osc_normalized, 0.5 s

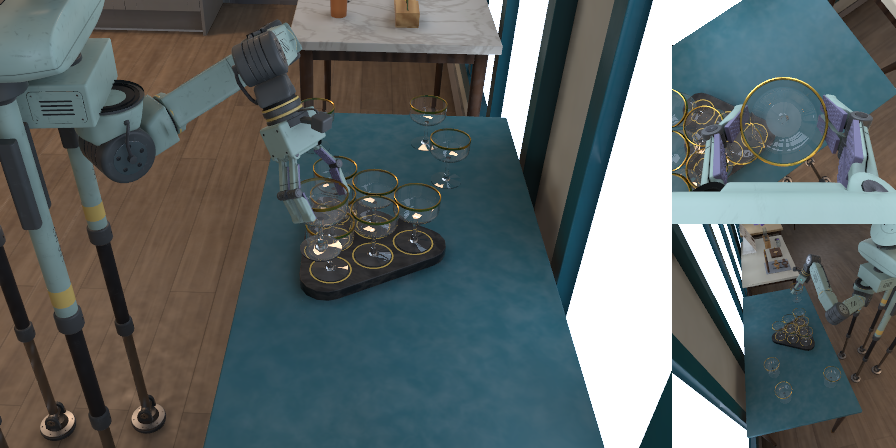R 607 -234 266, 38 -34 -86, -66 -75 0, 90. Base. Camera 575 -1188 933, 4 80 -60, 100 -5 1

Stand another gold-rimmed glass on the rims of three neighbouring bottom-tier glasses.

[0.240, 0.696, 0.083, -0.002, 0.000, 0.061, -0.41, 0.000, 0.000, 0.000]
